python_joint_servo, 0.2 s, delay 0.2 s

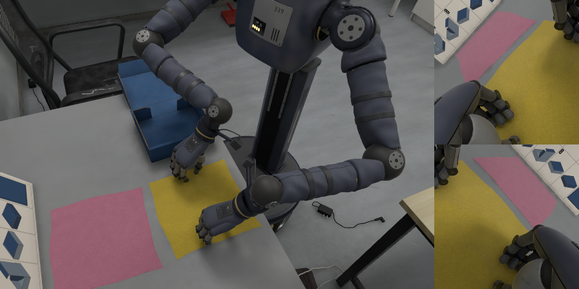R joints 65 7 -97 95 28 -90 102, 482 61 815, 0 0 -100, 99 -14 0, 23, tips 15 28 124, 21 66 125, 4 66 125, -13 67 122, -27 69 109. L joints 34 47 -43 95 61 -55 -8, 555 233 814, 0 0 -100, -78 62 0, 23, tips 15 -28 124, 21 -67 125, 4 -66 125, -12 -67 122, -27 -69 109. Torso joints 697. Base. Camera 861 469 1633, -49 -41 -77, -69 72 6
right.servo_j([1.142, 0.121, -1.702, 1.662, 0.493, -1.568, 1.788])
right.gripper.move(0.023)
right.move_thumb(0.015, 0.028, 0.124)
right.move_index(0.021, 0.066, 0.125)
right.move_middle(0.004, 0.066, 0.125)
right.move_ring(-0.013, 0.067, 0.122)
right.move_little(-0.027, 0.069, 0.109)
left.servo_j([0.586, 0.825, -0.754, 1.653, 1.061, -0.965, -0.145])
left.gripper.move(0.023)
left.move_thumb(0.015, -0.028, 0.124)
left.move_index(0.021, -0.067, 0.125)
left.move_middle(0.004, -0.066, 0.125)
left.move_ring(-0.012, -0.067, 0.122)
left.move_little(-0.027, -0.069, 0.109)
torso.move(0.697)
base.move(0.000, 0.000, 0.000)

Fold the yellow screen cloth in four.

right.servo_j([1.137, 0.120, -1.707, 1.653, 0.489, -1.563, 1.788])
right.gripper.move(0.024)
right.move_middle(0.004, 0.067, 0.125)
left.servo_j([0.584, 0.822, -0.758, 1.643, 1.062, -0.962, -0.152])
left.gripper.move(0.008)
left.move_thumb(0.016, -0.040, 0.121)
left.move_index(0.021, -0.061, 0.124)
left.move_middle(0.004, -0.063, 0.124)
left.move_ring(-0.012, -0.062, 0.122)
left.move_little(-0.027, -0.064, 0.109)
